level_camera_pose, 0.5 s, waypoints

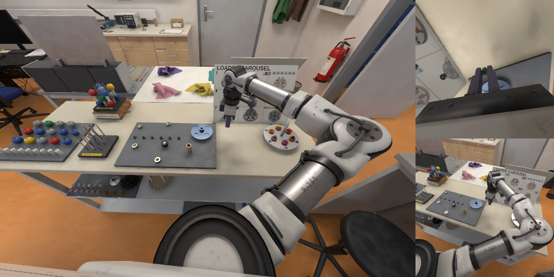R 96 449 489, -1 100 0, -17 0 -99, 13. Base. Camera 544, 0 75 66, 100 0 0
R524612372499600500483500401013 B500500500

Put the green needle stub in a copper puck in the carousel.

R568613374500600500486500401000
